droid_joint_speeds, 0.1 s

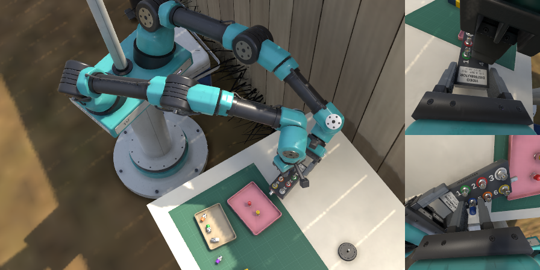R joints -23 73 41 -19 76 -135, 802 31 101, -1 -1 -100, -26 -96 2, 23. L joints 0 71 40 47 75 74, 818 74 66, 0 -91 -42, -100 0 -1, 60. Camera 1122 -541 1585, -37 29 -88, 74 67 -10

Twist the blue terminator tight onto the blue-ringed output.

[0.01, -0.02, 0.04, 0.03, -0.05, -0.01, 0.83, 0.00, 0.00, 0.00, 0.00, 0.00, 0.00, 0.47]
